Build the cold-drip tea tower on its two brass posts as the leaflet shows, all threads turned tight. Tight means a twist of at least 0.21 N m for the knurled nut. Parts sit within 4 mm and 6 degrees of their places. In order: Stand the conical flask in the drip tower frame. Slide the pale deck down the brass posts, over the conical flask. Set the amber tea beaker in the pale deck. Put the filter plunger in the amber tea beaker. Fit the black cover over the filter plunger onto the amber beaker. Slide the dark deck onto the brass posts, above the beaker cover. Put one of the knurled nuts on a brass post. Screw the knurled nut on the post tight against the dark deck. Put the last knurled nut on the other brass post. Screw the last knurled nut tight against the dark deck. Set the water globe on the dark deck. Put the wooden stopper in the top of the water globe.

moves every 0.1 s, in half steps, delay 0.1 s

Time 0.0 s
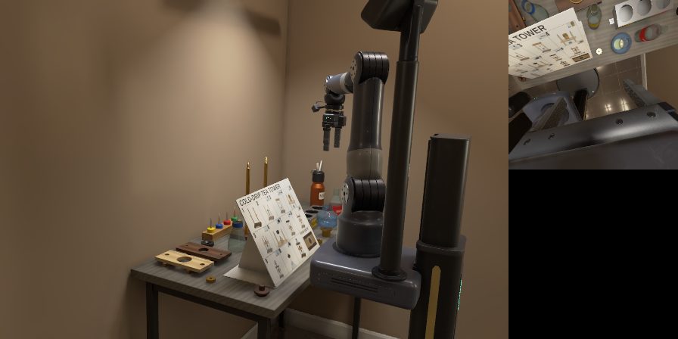C510 R574552662500600501547499588110e583482579

hold
R500494500
R500480500e500482500
R500464500e500464500
R500452500e500456500
R500450500e500458500
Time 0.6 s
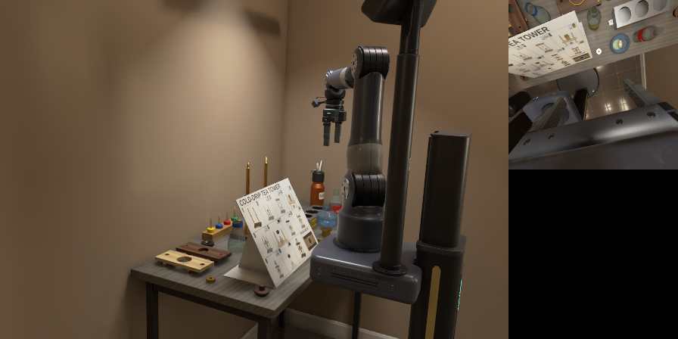C510 R574544662500600501547499588110e583476579

R500454500e500458500
R500466500e500458500
R500484500e500470500
hold
hold
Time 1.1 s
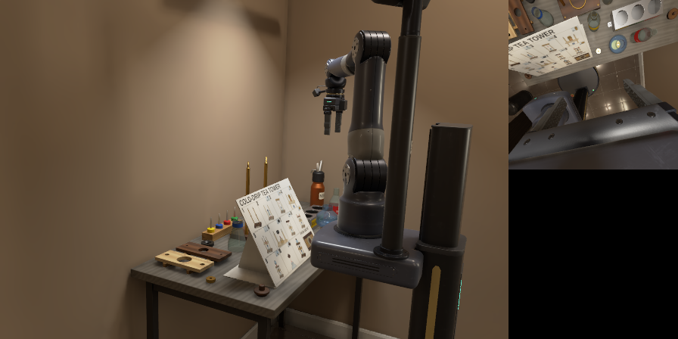C510 R574537662500600501547499588110e583467579

hold
hold
hold
B502494500
B507482501
B513468501
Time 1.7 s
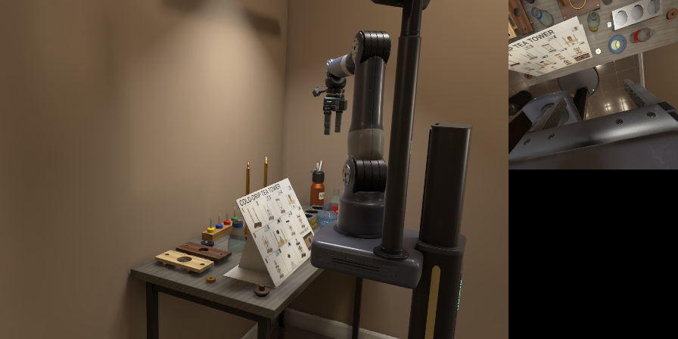C510 R575537664500600501547499588110e584468582

R501502507 B518456501
B520449502
B521448502
B520452502
B517459501
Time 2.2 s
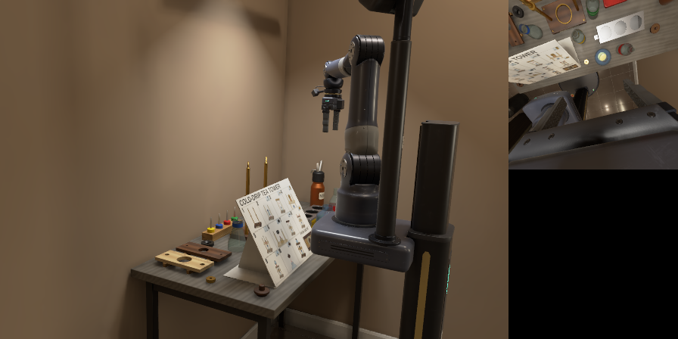C510 R577537693500600501546499589110e587468610

B512470501
B506484501
hold
hold
hold
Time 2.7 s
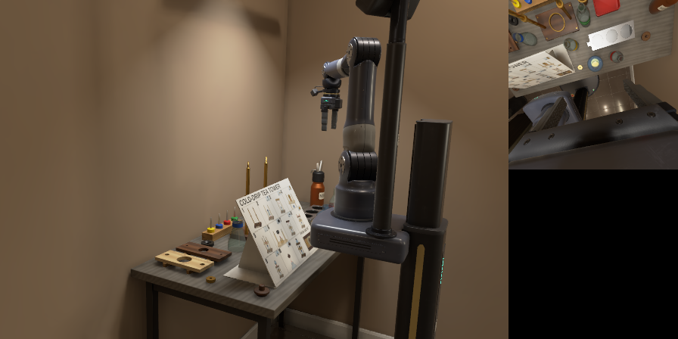C510 R578537702500600501546499589110e588468618

hold
hold
hold
R497502498500500500460
R482518492500504500460
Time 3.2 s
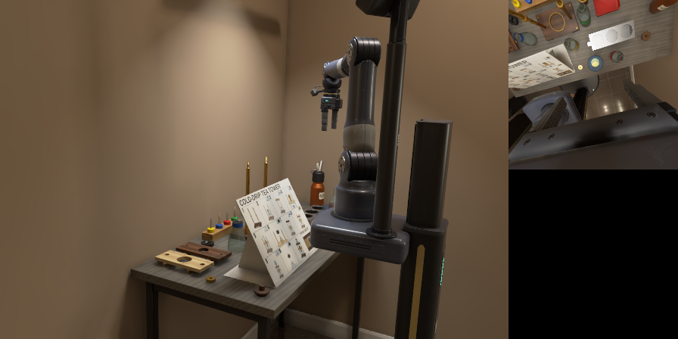C510 R577537702500600501546499589110e588468619

R463536484500508500460
R440554475500510500461
R425566466500512500500
R414570461500514500500
R409570458500516500500
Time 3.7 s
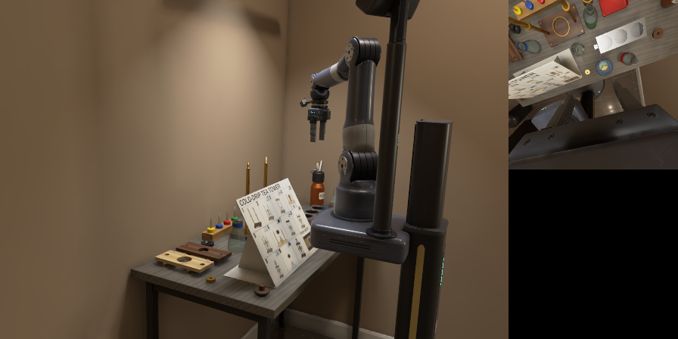C510 R561552695501600501555499584065e586468618

R407568457500516500500
R407564454499514502500
R405560453499514502500
R404558450499516502500
R404556450499516502500
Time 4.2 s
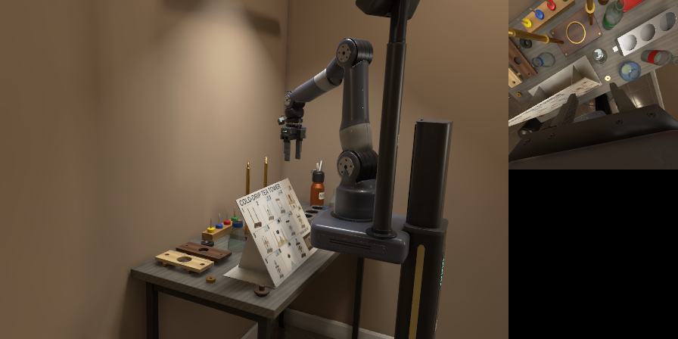C510 R535570682501600500566499575062e579469624

R402554449500516500500
R401552448500514500500
R402552446501514503500
R404552446501516503500
R406556447499516502500
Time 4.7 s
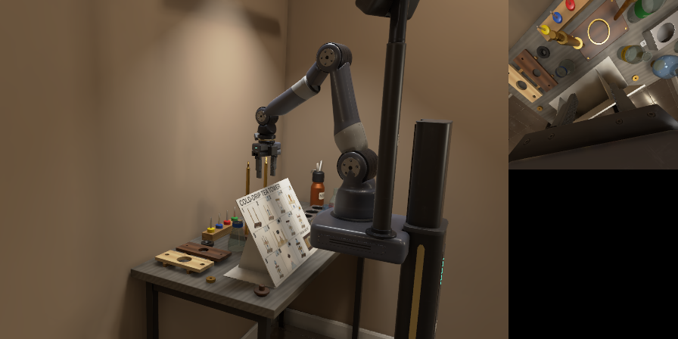C510 R508584667501600501577499564062e562473630

R413568451499516502500
R423580454499514502500
R444590466499514502500
R465592480499512502500
R484578491501508503500
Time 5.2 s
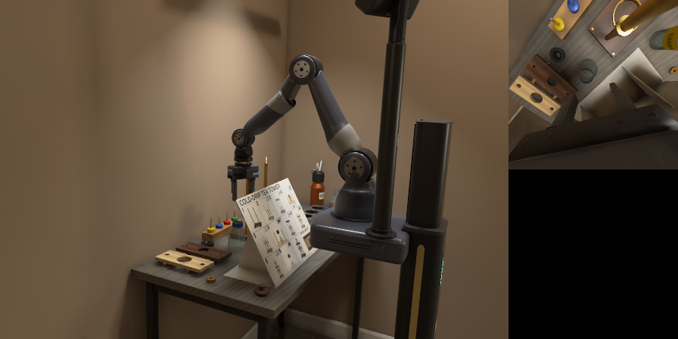C510 R490607657501600500584499554062e540484634

R497558498
R502530501
hold
hold
hold
hold
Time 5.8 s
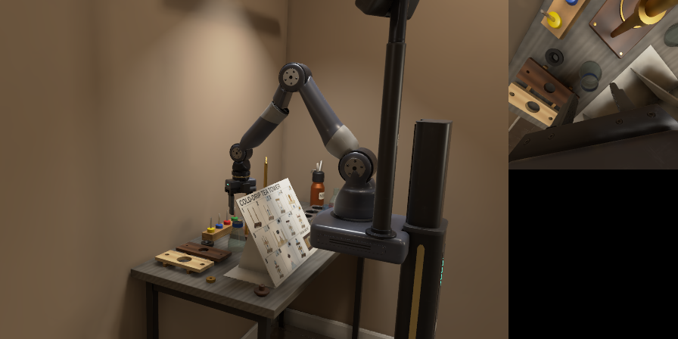C510 R490615656500600500585500553062e536488636

hold
R503498499
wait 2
R502498501
hold
R500502500
R492518502
R486538504498502499500
R489548503
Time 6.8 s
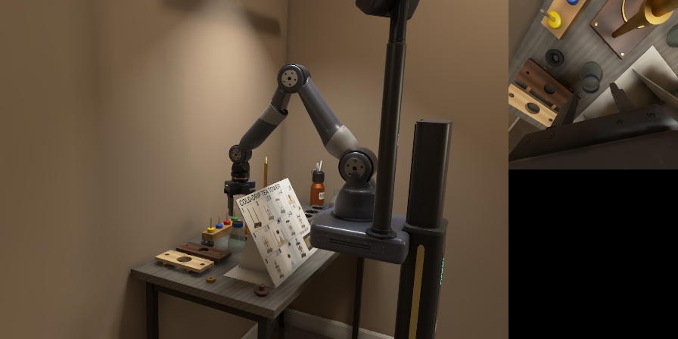C510 R488619657500600500585500552062e532491637

R496550502500500500500
R502540501
R503528499
R503514499
hold
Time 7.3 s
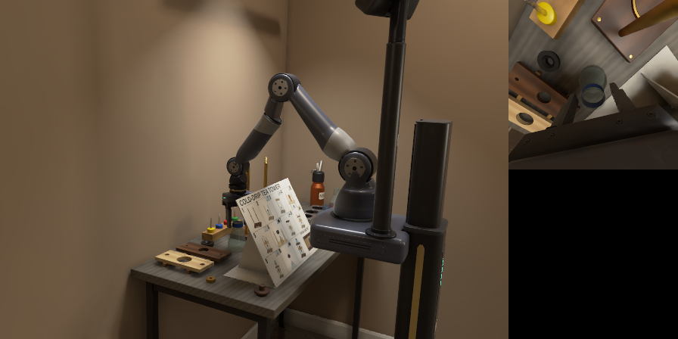C510 R487628657500600500585500552062e527497640

hold
R502498501500500500466
hold
hold
hold
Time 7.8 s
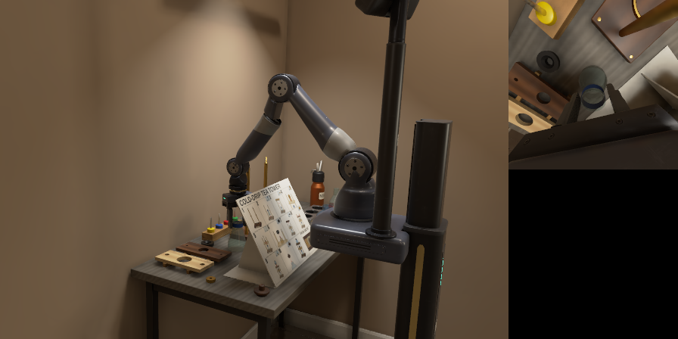C510 R487628657500600500585500552042e527497640

hold
hold
R503494499
R502470501
R499438502500498500500
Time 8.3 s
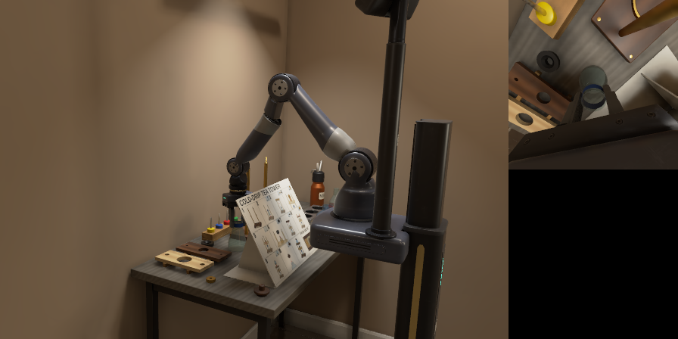C510 R487626657500600500585500552039e528496639

R502406501500492500500
R504386500500488500500
R511376501500486500500
R515372502500484500500
R523372504500484500500
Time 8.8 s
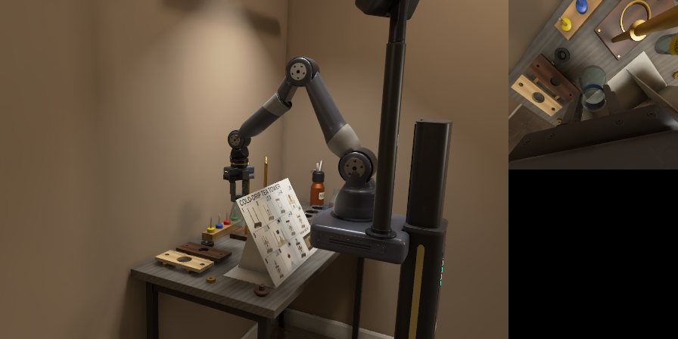C510 R489596657500600500579500561039e546480632

R533376507500484500500
R548382513500484500500
R560388520500482500500
R571402533498482499500
R579414552498484499500
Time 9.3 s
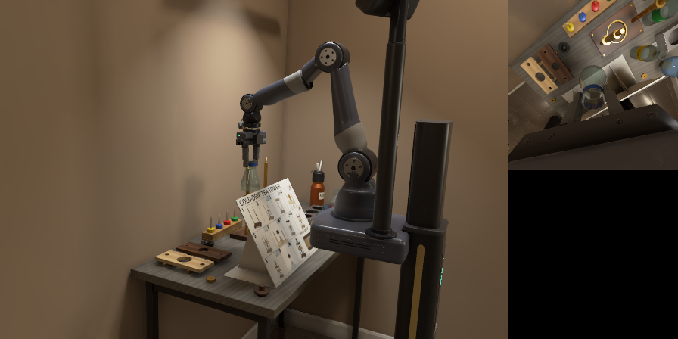C510 R500567661500600500569500572039e564472625

R571436577500484500500
R557458599500484500500
R524486615501484498500
R494512623501484498500
R471546612500484500500
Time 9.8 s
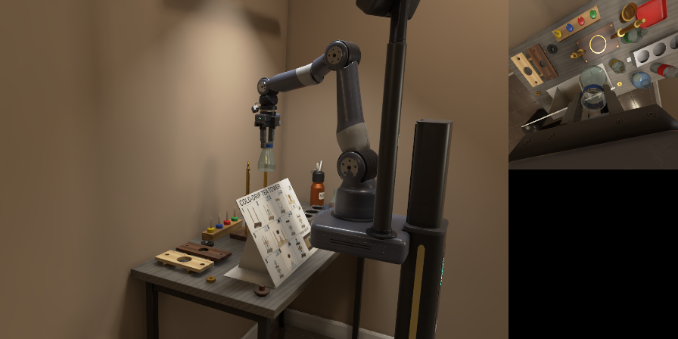C510 R513556688501600499556500583039e569472632

R460574590502484501500
R466596559502484501500
R478606534502486501500
R489590515
R497566505
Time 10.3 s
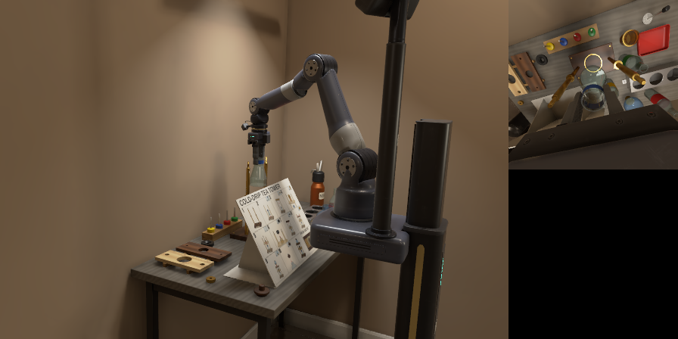C510 R506579703500600500546500589039e556481647

R500536500500498500500
hold
R501500498
hold
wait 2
R499526502
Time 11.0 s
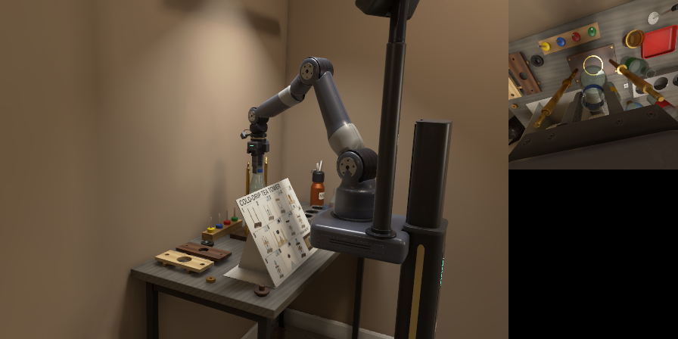C510 R506584703501600500545500589039e555482649

R497558505500502500500
R498584503
R499596502
R500602500
R501600498
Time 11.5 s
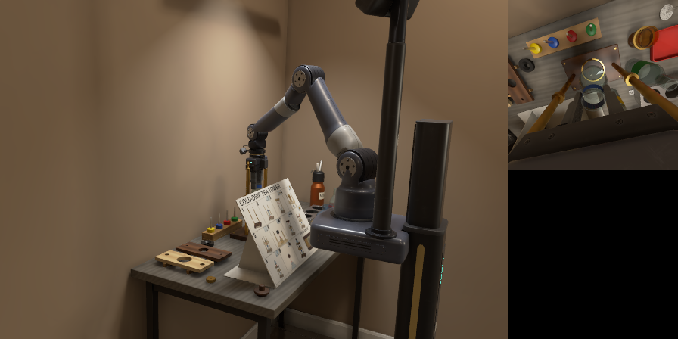C510 R505606704501600500546500589039e547491658

R501580498
R501556498
R503534499
R503520499
R503514499
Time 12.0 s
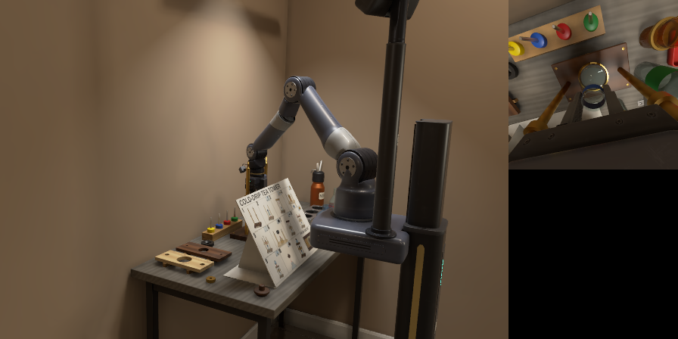C510 R505621704501600500546500589039e542499663

R501510498
R500504500
hold
hold
R501498498
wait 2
R502498501
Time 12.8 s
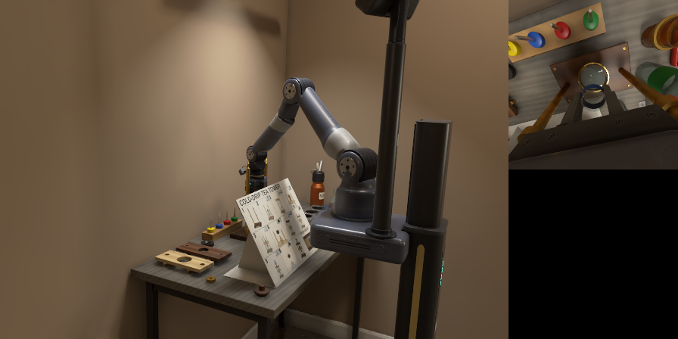C510 R505623704501600500546500589039e541500663

R502500501500500500513
hold
hold
R501498498
R501486498
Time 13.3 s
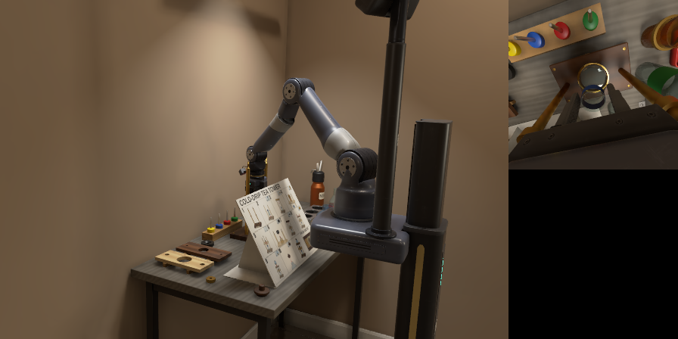C510 R505623704501600500546500589052e541500663

R502460501
R502432501
R502410501
R501396498
R501392498
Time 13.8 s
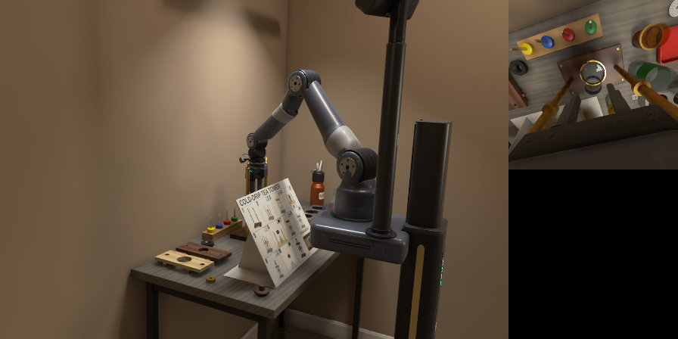C510 R505604704501600500546500589052e548490657

R501390498
R502386501
R500382500500500500540
R499384497500500500540
R495396485500500500538
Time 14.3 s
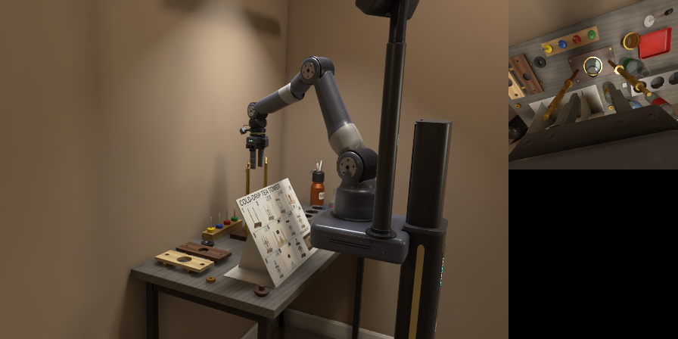C510 R505573704500600500546499589064e557480646

R482418460
R465446432500502500500
R449474407
R442500396500502500500
R438518394
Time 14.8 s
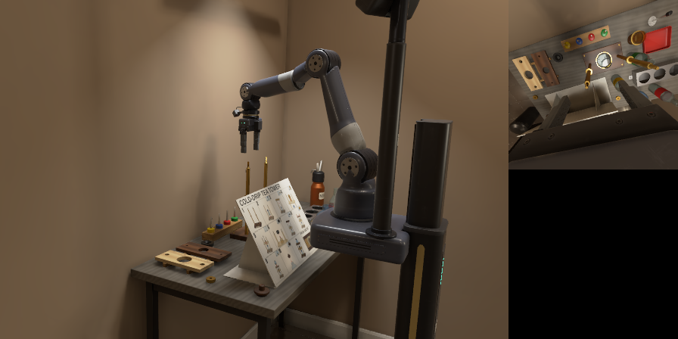C510 R494560684500600501547499588093e558476635

R437530395498502499500
R437542400497504501500
R435548403499504502500
R434554405
R435560408499502502500
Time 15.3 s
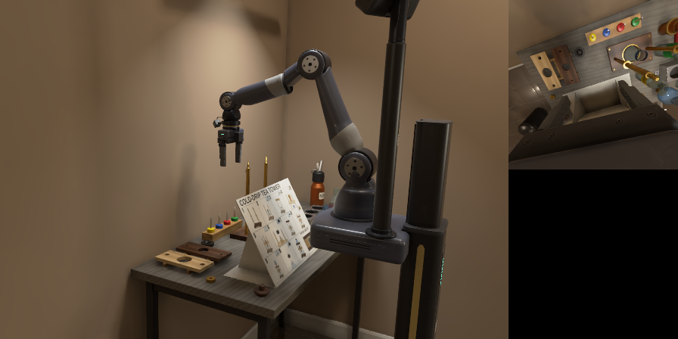C510 R476572657501600501549499587093e548479628

R438564412499502502500
R437566416
R437570421
R438576423
R439580426
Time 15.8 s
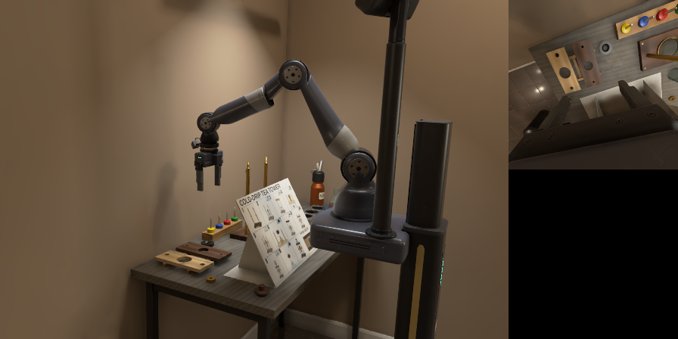C510 R460589636500600500550499587093e534487623

R440584431
R443588435
R448592443
R455596454
R468598468
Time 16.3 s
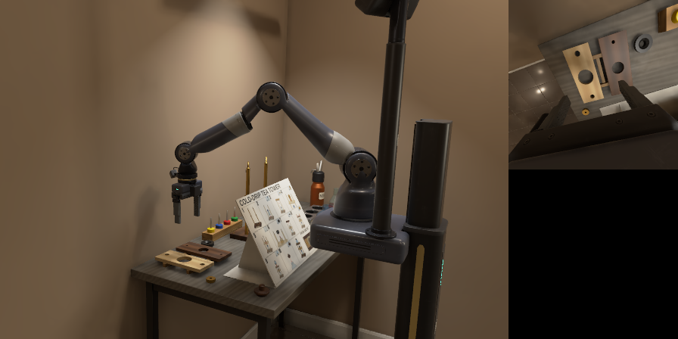C510 R443616617500600500550500587093e512509615

R486602485
R498596499
R502576504
R502548501
R502522501
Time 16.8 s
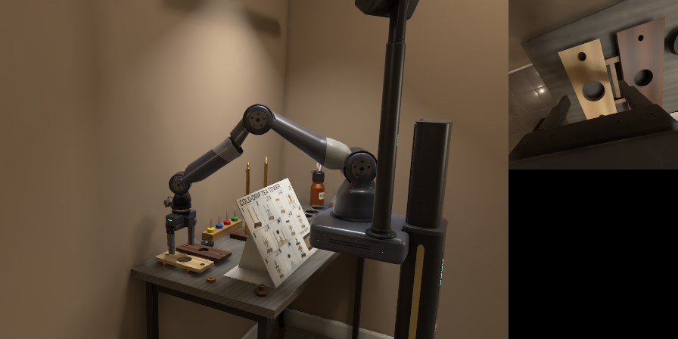C510 R441637615500600500550500587093e505522614

hold
hold
hold
R497520501500502500500
R493538501
R495540502
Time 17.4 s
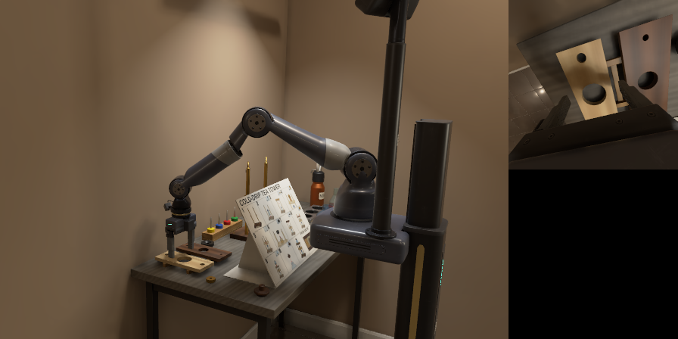C510 R440642615500600500551500586093e502529614

R500530500
R502516501
hold
hold
hold
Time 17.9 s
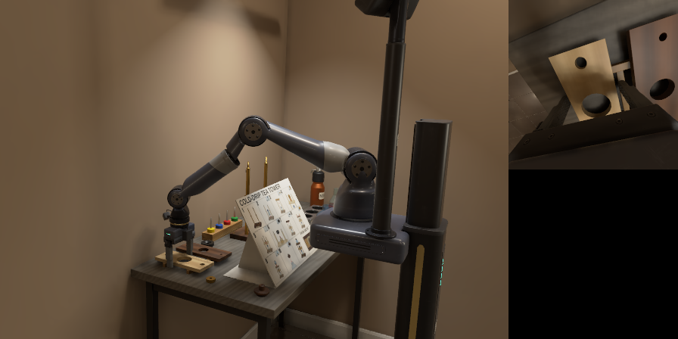C510 R439648615500600500551500586093e501532614

R503498502500500500475
hold
hold
hold
R503492499
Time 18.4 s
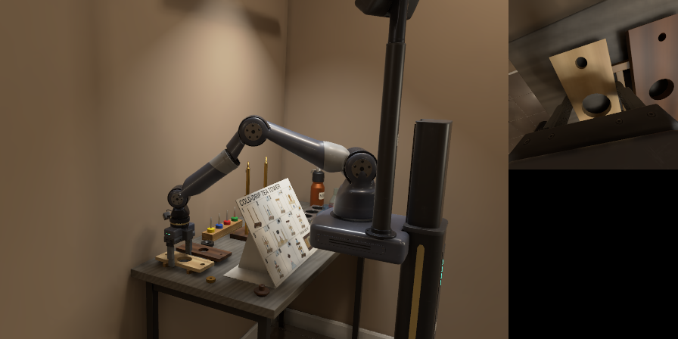C510 R439648615500600500551500586079e501532614

R500470500500502500500
R498440503500508500500
R502410508500520500500
R508388514500532500500
R517378523500538500500
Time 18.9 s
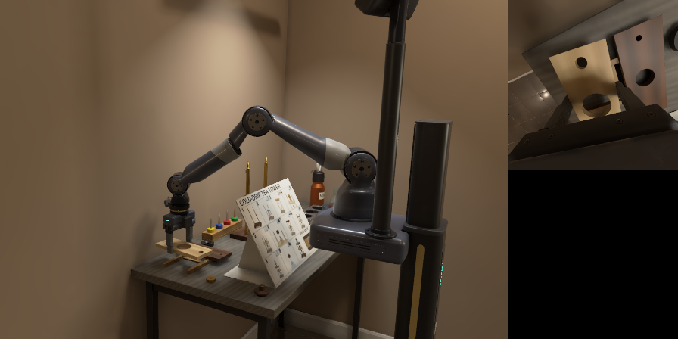C510 R439630616500600500562500578079e506519615

R525380533500540500500
R533384544500540500500
R538390551500540500500
R544394560501540498500
R549400564501540498500
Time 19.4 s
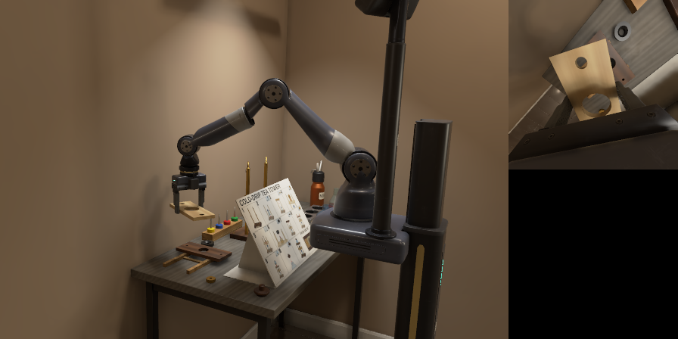C510 R447602627499600500585501553079e518502619

R553406569500540500500
R557412574500540500500
R560418576500540500500
R565422580500540500500
R566430581501540498500
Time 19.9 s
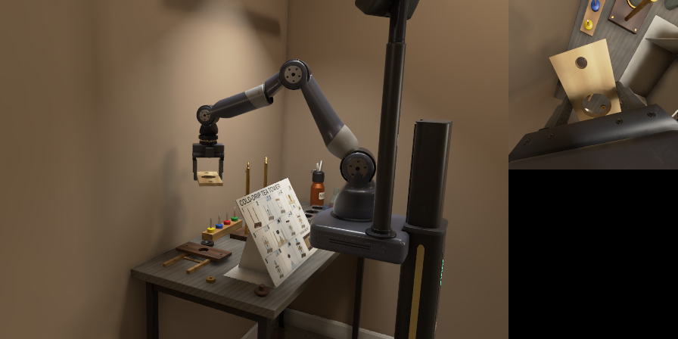C510 R463577649499600500599501513079e538484627

R571436586501540498500
R571444589500540500500
R576452589500540500500
R578462590501538498500
R578470590501538498500
